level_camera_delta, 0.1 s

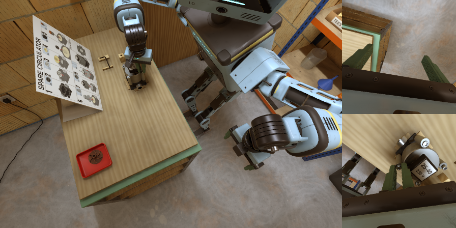R -124 691 548, 0 100 1, -99 0 13, 13. L 247 606 136, 0 100 0, 46 0 -89, 110. Base. Camera 838, 2 91 41, 100 -3 0

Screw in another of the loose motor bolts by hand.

R500500500500523500487 L500500500
